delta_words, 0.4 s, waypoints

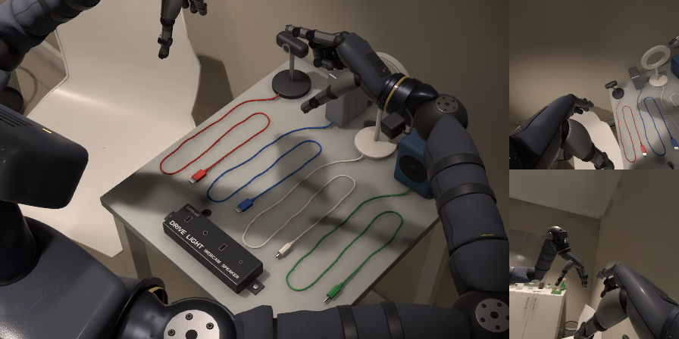R 50 745 823, -83 46 32, -19 -77 61, 72, tips 15 -12 123, 16 106 124, 6 43 74, -10 40 66, -22 39 60. L -134 754 930, 0 100 0, -43 0 -90, 96, tips 15 12 123, 21 -106 124, 4 -106 125, -13 -107 122, -28 -104 102. Camera 1090, -2 77 64, 100 2 0

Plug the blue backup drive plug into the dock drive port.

R left 30 down 76 near 21 tipnear 19 ccw 14 tipright 17 close 1t500500500i500500500m500500500r500499500l501500501 L right 0
